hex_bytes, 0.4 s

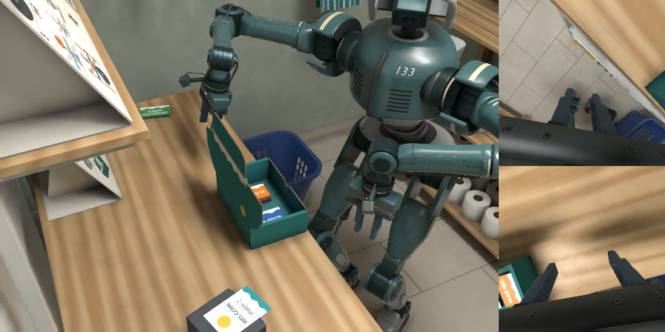R -127 865 1216, -22 97 -8, -34 0 94, 81. L 254 906 858, -6 100 -5, -80 -2 60, 28. Base. Camera 1840, -1 64 77, 100 2 0

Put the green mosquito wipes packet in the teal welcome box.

96BD7692F7D27FA89242F800800800800800800BE4800800800
